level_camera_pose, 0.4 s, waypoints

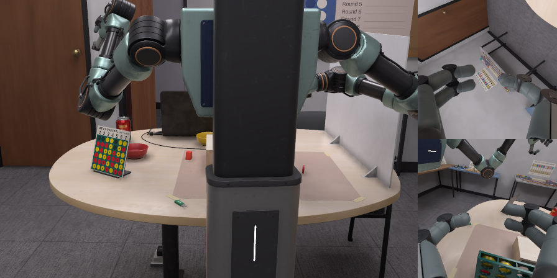R 203 228 1359, -98 12 -15, -17 -19 97, 45, tips 0 -32 129, 12 30 131, -12 31 130. L -409 82 1593, -56 42 72, -15 80 -58, 32, tips 0 25 130, 12 -24 131, -12 -24 131. Base. Camera 570, 0 28 96, 100 0 0
R551557590402512485483481597045t500500500i500500500m500500500 L398521648444542572485580442032t500500500i500500500m500500500 B500500500

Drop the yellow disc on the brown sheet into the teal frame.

done
